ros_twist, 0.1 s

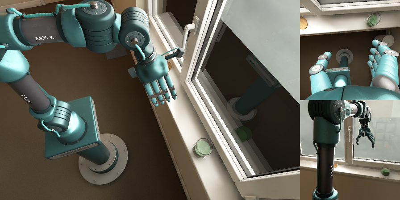R 488 -130 368, 27 -7 -96, -6 -100 6, 108, tips 0 -63 145, 35 63 147, 12 63 147, -12 63 147, -35 63 147. Camera 352 -446 851, 15 48 -86, 95 -32 -1

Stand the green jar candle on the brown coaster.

twist: {linear: {x: 0.092, y: -0.148, z: -0.151}, angular: {x: -0.03, y: -0.06, z: -0.09}}
gripper: {position: 0.112}
thumb: {thumb_x: 0.000, thumb_y: 0.000, thumb_z: 0.000}
index: {index_x: 0.000, index_y: 0.000, index_z: 0.000}
middle: {middle_x: 0.000, middle_y: 0.000, middle_z: 0.000}
ring: {ring_x: 0.000, ring_y: 0.000, ring_z: 0.000}
little: {little_x: 0.000, little_y: 0.000, little_z: 0.000}
